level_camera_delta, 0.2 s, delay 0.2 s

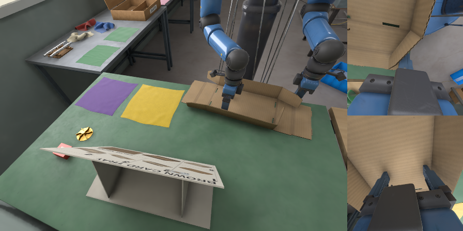R 204 564 532, 0 100 0, -46 0 -89, 94. L 498 549 519, 0 100 1, 46 -1 89, 0. Base. Camera 578, -7 76 64, 100 9 0

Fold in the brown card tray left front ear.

R500512501501500499501 L469502475500500500500 B500500500
